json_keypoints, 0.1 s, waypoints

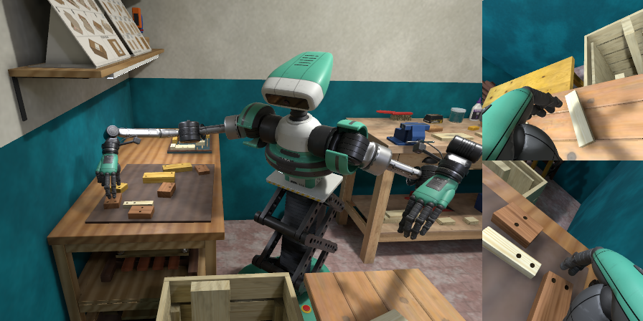R 600 -490 69, -1 1 -100, 68 73 0, 93, tips 15 -7 124, 24 100 126, 6 100 126, -10 40 66, -22 39 59. L 295 494 200, 1 0 -100, -95 31 -1, 96, tips 15 12 123, 21 -106 124, 4 -106 125, -13 -107 122, -28 -104 102. Base. Camera 1123 579 649, -71 -59 -38, -64 76 3
{"right": {"points": [600.8, -491.6, 188.7, 561.3, -531.3, 68.6, 638.4, -449.2, 68.9], "thumb": [14.7, -7.4, 124.4], "index": [23.8, 100.3, 125.7], "middle": [6.3, 100.4, 125.5], "ring": [-9.9, 40.2, 65.9], "little": [-21.6, 39.1, 59.5]}, "left": {"points": [292.8, 494.4, 320.0, 239.3, 511.6, 199.2, 349.7, 476.2, 200.9], "thumb": [15.1, 12.0, 123.1], "index": [21.1, -105.7, 124.2], "middle": [4.0, -106.2, 125.3], "ring": [-12.5, -106.9, 121.5], "little": [-28.1, -104.4, 102.2]}, "base": [0.0, 0.0, 0.000]}

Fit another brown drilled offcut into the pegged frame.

{"right": {"points": [613.6, -486.3, 176.3, 577.1, -530.3, 56.7, 646.9, -441.7, 56.0], "thumb": [14.8, -7.4, 124.6], "index": [23.7, 99.9, 125.6], "middle": [6.2, 100.3, 125.5], "ring": [-9.9, 40.2, 66.0], "little": [-21.1, 38.9, 59.5]}, "left": {"points": [293.3, 493.2, 320.5, 239.1, 510.5, 200.0, 349.8, 476.1, 201.0]}, "base": [-0.3, -0.2, 0.000]}
